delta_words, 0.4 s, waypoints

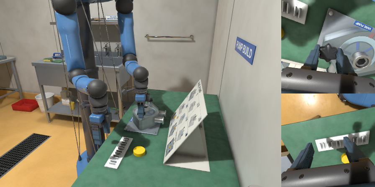R -174 481 686, 0 100 0, 27 0 96, 75. L -3 488 902, 0 100 0, 10 0 100, 41. Base. Camera 596, -1 38 92, 100 2 0

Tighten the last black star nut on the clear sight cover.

R right 0 L right 0 cw 41 close 10 B500500500
